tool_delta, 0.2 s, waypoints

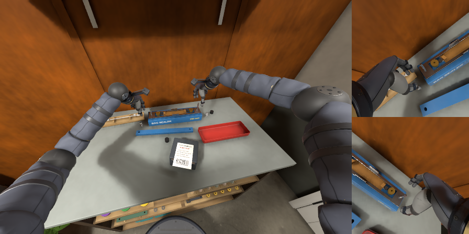R 139 407 587, 1 100 0, -28 0 96, 71, tips 15 4 124, 24 90 125, 6 90 125, -10 41 66, -21 39 60. L -197 436 517, 11 99 1, 7 0 -100, 30, tips 15 -24 125, 24 -69 126, 6 -69 125, -10 -40 66, -21 -39 60. Base. Head 0 43. Camera 546, 0 68 73, 100 0 0

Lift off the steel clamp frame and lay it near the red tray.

R555508496500500505499t500500500i500500500m500500500r500500500l500500500 L513493471500508494500t500500500i500500500m500500500r500500500l500500500 B500500500 E501500
